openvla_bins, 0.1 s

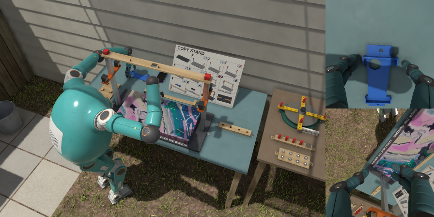R -23 4 1673, 14 62 77, -30 -72 63, 50, tips 0 -34 145, 12 33 147, -12 33 147. L -276 -318 2451, 4 65 76, 41 -70 59, 104, tips 0 61 146, 12 -60 147, -12 -60 147. Base. Camera 2346, -4 -66 -75

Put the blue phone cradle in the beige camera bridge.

128 128 128 128 128 128 100 128 128 128 128 128 128 128 128 128 129 129 129 128 128 128 210 128 128 128 128 128 128 128 128 128 128 128 128
